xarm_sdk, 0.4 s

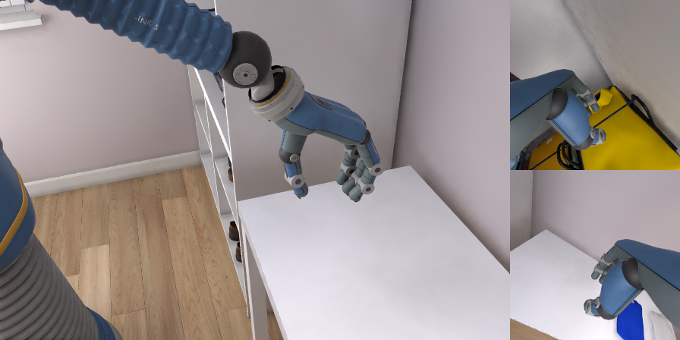R 849 -447 353, -1 0 -100, 100 0 -1, 61, tips 27 31 198, 37 118 199, 7 118 199, -22 118 194. L 970 291 357, 5 -2 -100, -99 10 -5, 51, tips 27 -32 198, 37 -109 199, 7 -108 198, -22 -112 194. Camera 569 -1142 920, 17 80 -58, 97 -25 -6
right.set_servo_cartesian([848.7, -446.6, 353.2, -179.6, -0.2, 89.8])
right.set_gripper_position(335)
right.move_thumb(26.7, 31.3, 197.5)
right.move_index(36.6, 117.7, 199.4)
right.move_middle(6.9, 117.9, 199.2)
right.move_ring(-22.1, 118.4, 193.5)
left.set_servo_cartesian([969.9, 291.0, 356.6, -177.3, -0.7, -95.9])
left.set_gripper_position(281)
left.move_thumb(26.7, -31.6, 197.6)
left.move_index(36.9, -108.8, 199.4)
left.move_middle(7.4, -107.7, 198.5)
left.move_ring(-21.6, -112.0, 193.7)

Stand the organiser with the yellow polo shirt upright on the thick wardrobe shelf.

right.set_servo_cartesian([849.1, -446.8, 352.7, -179.6, -0.2, 89.8])
right.move_thumb(26.6, 31.4, 197.5)
right.move_middle(6.9, 118.1, 199.3)
right.move_ring(-22.1, 118.6, 193.4)
left.set_servo_cartesian([909.6, 291.0, 377.8, -182.0, -0.8, -94.2])
left.set_gripper_position(335)
left.move_thumb(26.8, -31.1, 197.8)
left.move_index(37.4, -117.5, 199.9)
left.move_middle(7.0, -117.1, 199.0)
left.move_ring(-21.6, -117.6, 193.8)
